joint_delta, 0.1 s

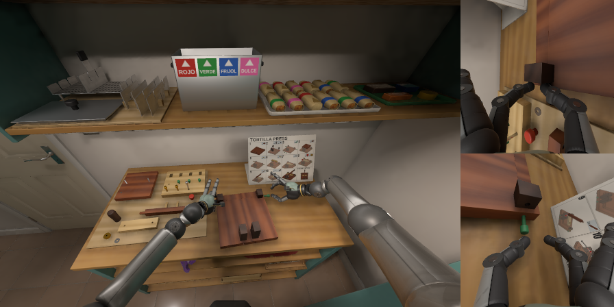R joints 48 28 -40 22 -65 21 46, 659 -250 50, 35 74 -58, 86 -1 51, 22, tips 0 -21 145, 23 103 129, 0 19 146, -23 101 131. L joints 6 20 -32 96 -9 -42 45, 600 79 66, 69 -29 -66, -70 -5 -71, 8, tips 0 14 145, 23 -103 129, 0 -12 146, -23 -101 131. Torso joints 922. Base. Head 0 41. Camera 140 -1 797, 75 0 -66, 0 -100 0

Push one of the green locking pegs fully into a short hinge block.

R485501525522500477502499t500500500i500500500m500500500r500503498 L500500500500500500500501t500500500i500500500m500500501r500499499 B500500500
